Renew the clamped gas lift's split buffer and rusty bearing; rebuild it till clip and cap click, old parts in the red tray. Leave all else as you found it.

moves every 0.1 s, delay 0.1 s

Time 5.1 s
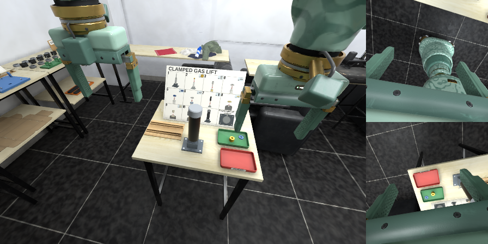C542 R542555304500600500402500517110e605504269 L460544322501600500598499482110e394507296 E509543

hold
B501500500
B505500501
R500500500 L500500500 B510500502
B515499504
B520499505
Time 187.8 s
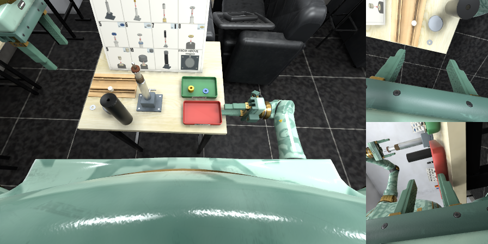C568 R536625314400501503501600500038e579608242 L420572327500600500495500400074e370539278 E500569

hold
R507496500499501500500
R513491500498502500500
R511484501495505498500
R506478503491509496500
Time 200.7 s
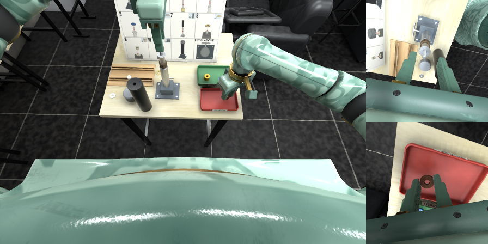C568 R542627329500600500411500454024e602573287 L484575339500600500496500400037e418538313 E500569

R500518499 L498515501
R500516499 L498521502
R499507500 L498522502
L499518501
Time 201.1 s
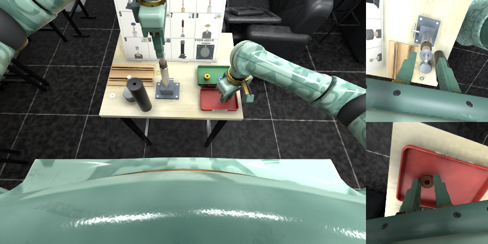C568 R542633329500600500411500454024e601576286 L483583340500600500496500400037e417544312 E500569

L499511500e501513498
L500504499500500500500
R501500499
hold
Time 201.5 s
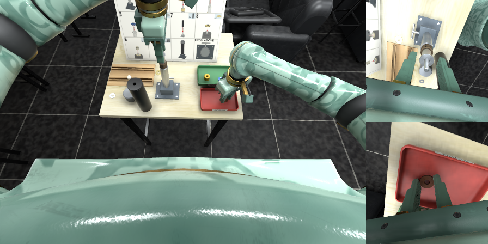C568 R542633329500600500411500454024e601576286 L483586340500600500496500400037e418547312 E500569

L500500500
L500500500500500500482
hold
hold
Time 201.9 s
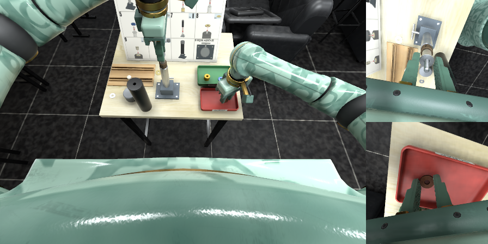C568 R542633329500600500411500454024e601576286 L483586341500600500496500400024e418547312 E500569

hold
L500499499
L500496499
L500492499
L500489499
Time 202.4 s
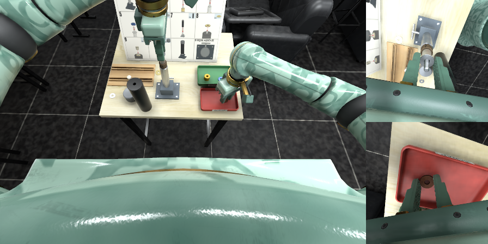C568 R542633329500600500411500454024e601576286 L483585340500600500496500400024e418546312 E500569

L500488500
L500492500
hold
L500499499
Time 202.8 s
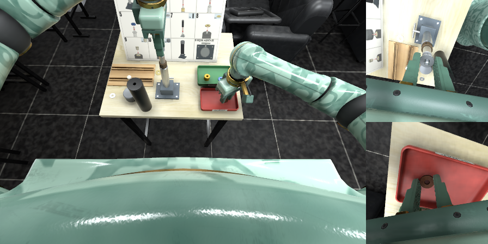C568 R542633329500600500411500454024e601576286 L483581341500600500496500400024e418544313 E500569

hold
R500499500500500500513
L500494499
L500487500
R500498499 L500480500
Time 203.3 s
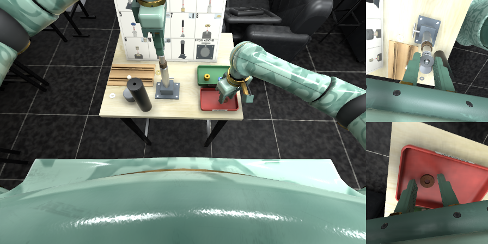C568 R542633329500600500411500454037e601576286 L483579340500600500496500400024e418542313 E500569

R500497499 L498478500
R500494500 L492483503
R499490500 L484492507
R496476501 L476509510
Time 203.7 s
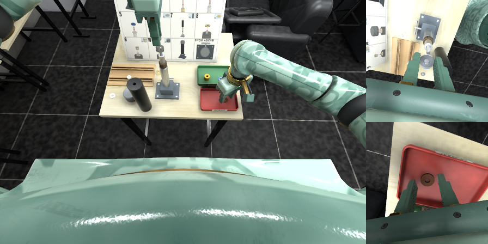C568 R542631329500600500411500454037e601575287 L480572342500600500496500400024e416536313 E500569

R494462502 L472526512e484526493
R489452505 L472538512e484536490
R485449507 L474543511e487537489
R482446508 L475545510e489536487
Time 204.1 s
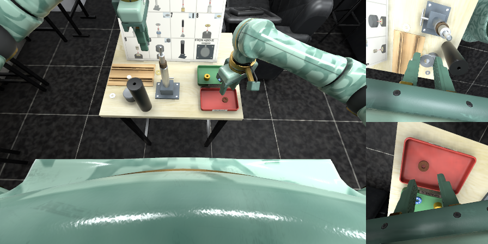C568 R538613331500600501411500454037e600565294 L469586347501600499496500400024e409549309 E500569

R482446507 L475546509
R482446507 L476546509
R483447507e485462520 L476546510
R483447507e483462518 L476546510500500501500
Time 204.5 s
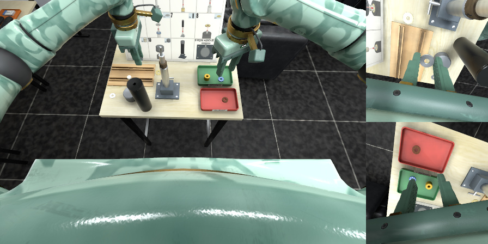C568 R531591334500600500411500453037e595549303 L459605352501600500496500400024e406562303 E500569

R483450507e483462515 L477545509
R487459506e486468510 L483543506
R491471503 L490539504
R496485501 L496528502
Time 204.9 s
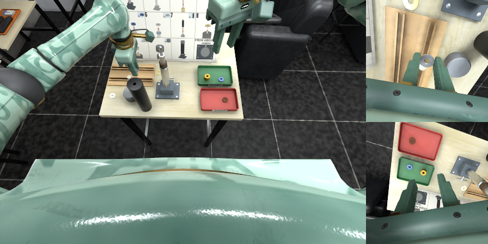C568 R525573336500600500412500453037e590536308 L452624355500600499496499400024e407572298 E500569

L499516500
L501507500
hold
hold
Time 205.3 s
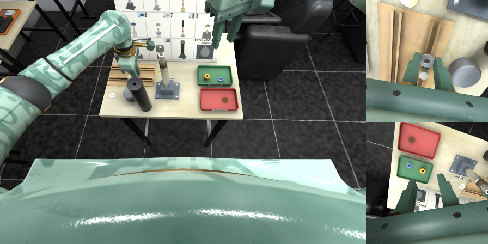C568 R525572336500600500412500453037e589535308 L451628356500600500496500400024e407574297 E500569

hold
L500499499
L500497499
L500486500
L500476500
L500480497
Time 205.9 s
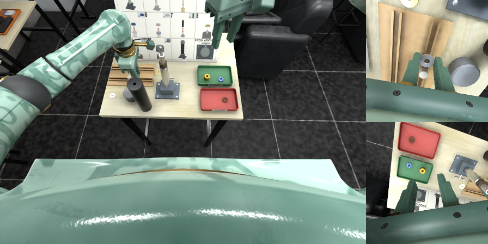C568 R525572336500600500412500453037e589535308 L451625356500600500496500400024e406572298 E500569

L500493495
L500508496
L500519498
L500523499
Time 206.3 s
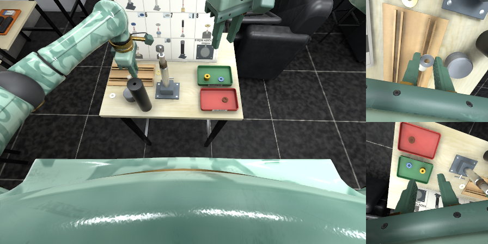C568 R525572336500600500412500453037e589535308 L451624354500600500496500400024e406573297 E500569

L500521499
L500514499
L500507499
hold
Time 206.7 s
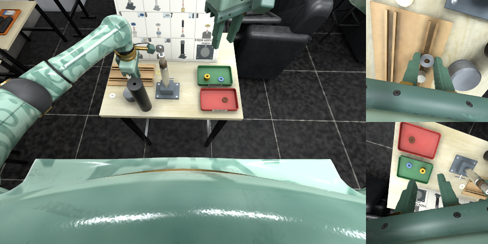C568 R525572336500600500412500453037e589535308 L451631354500600500496500400024e407575296 E500569

hold
L500501499500500500513
L500500499
L500499499
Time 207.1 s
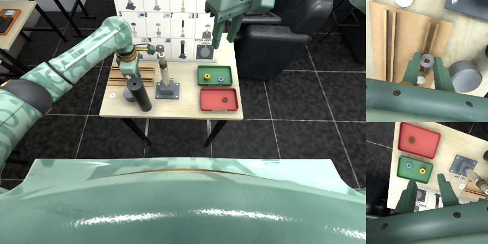C568 R525572336500600500412500453037e589535308 L451631354500600500496500400037e407576296 E500569

L500495500
L500487500
L501478500
L505467498
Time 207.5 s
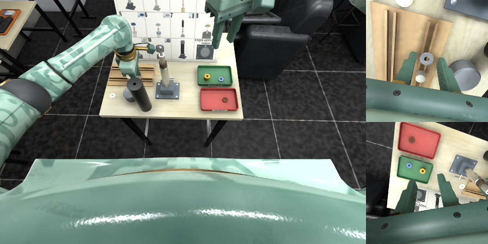C568 R525572336500600500412500453037e589535308 L451628354500600500496500400037e406574297 E500569

L512459496
L519455493
L525455490500500500494
L528456489
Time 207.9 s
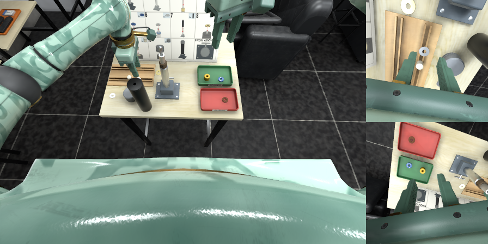C568 R525572336500600500412500453037e589535308 L457612352500600501496501400037e405565301 E500569

L529456489
L529456489e513472517
L529455489e514470516
L529456489
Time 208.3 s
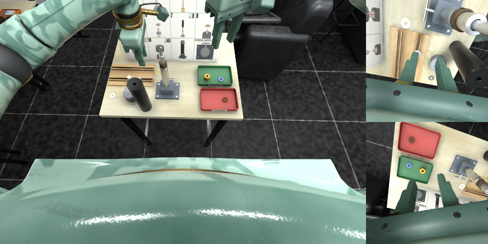C568 R525572336500600500412500453037e589535308 L468594347500600501496501400031e410553308 E500569

L529456489
L526461489
L522469491
L516486493
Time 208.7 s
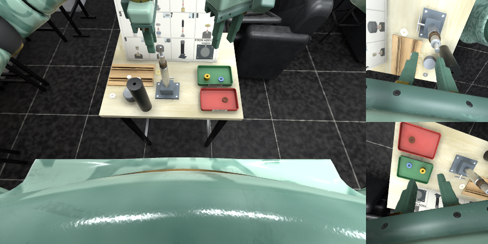C568 R525572336500600500412500453037e589535308 L479577342499600500496500400031e416539313 E500569

L510504496500500499500
L504522498e503521499
L501533498e501530496
L500534498e501529495
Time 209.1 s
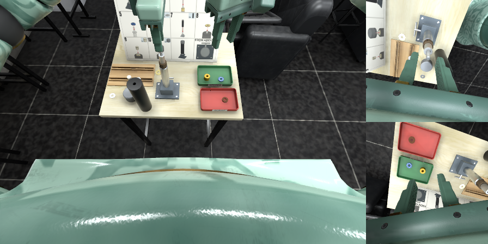C568 R525572336500600500412500453037e589535308 L483580341500600500496500400031e418545312 E500569

L500528499e502523496
L500517499
hold
hold
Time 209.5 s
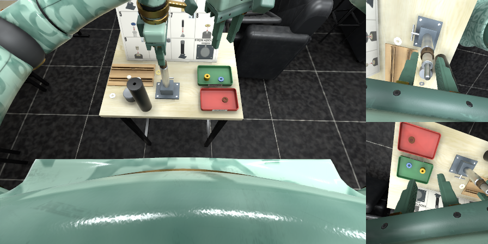C568 R525572336500600500412500453037e589535308 L483591341500600500496500400031e418552311 E500569

hold
hold
L500499500500500500481
hold
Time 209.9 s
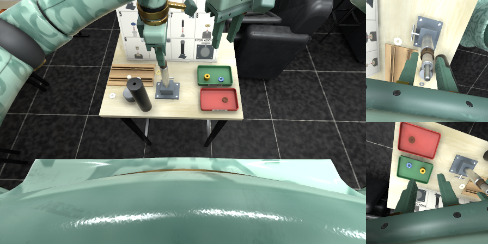C568 R525572336500600500412500453037e589535308 L483590341500600500496500400017e418552311 E500569

hold
hold
hold
L500494499
L500488498
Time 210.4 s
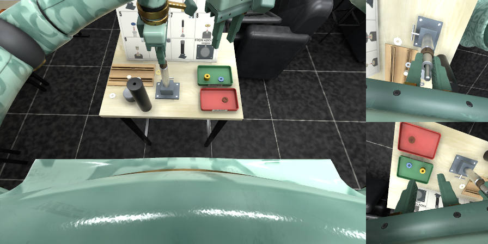C568 R525572336500600500412500453037e589535308 L483590341500600500496500400017e418551311 E500569

L500483498
L500483499
L500488500
hold
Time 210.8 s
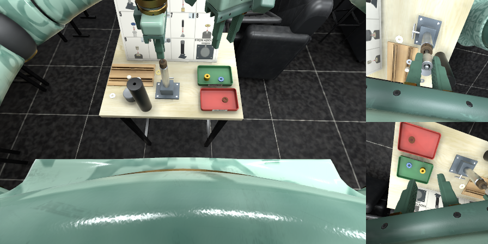C568 R525572336500600500412500453037e589535308 L483583341500600500496500400017e418546312 E500569

hold
hold
L501494499
L501487499
L500479499
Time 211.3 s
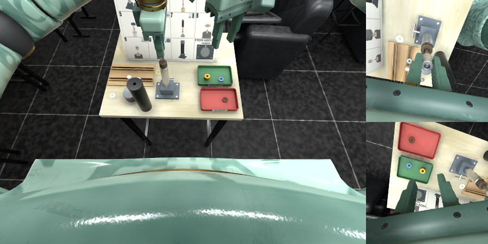C568 R525572336500600500412500453037e589535308 L483581340500600500496500400017e418544312 E500569

R498499499 L498474500
R489499500 L491473500
R477499501 L481477499e486485497
R462498503 L466486499e473494491
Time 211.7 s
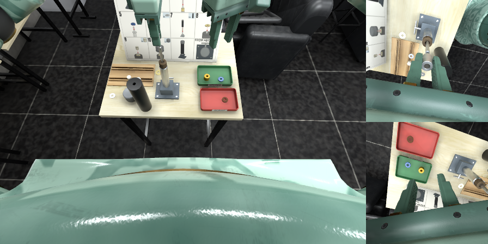C568 R520572337500600500412500453037e585535310 L479571340500600501496501400017e414536312 E500569

R452498504 L453495499e463501486
R447498504 L446500498e459503482
R446498504 L446502497499500501500e460504479
R447497504 L447501498e464503478
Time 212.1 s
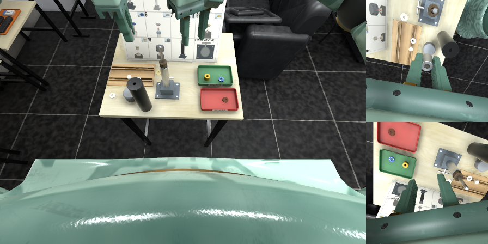C568 R500571339500600499412500453037e566533314 L459570340501600500496500400017e399537305 E500569

R450500503 L449501498
R461509502 L459501498
R474519502 L471500498
R489528501 L486500499
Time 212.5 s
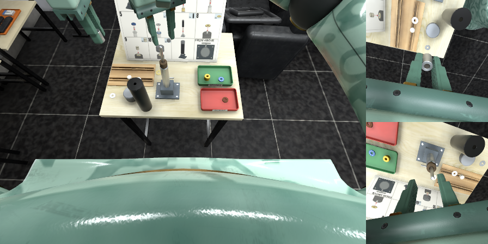C568 R484575340501600499411500453037e549535314 L442571340501600500496500400017e387538297 E500569

R497533500e497528498
R501535500e500530498
R500534499
R500530499
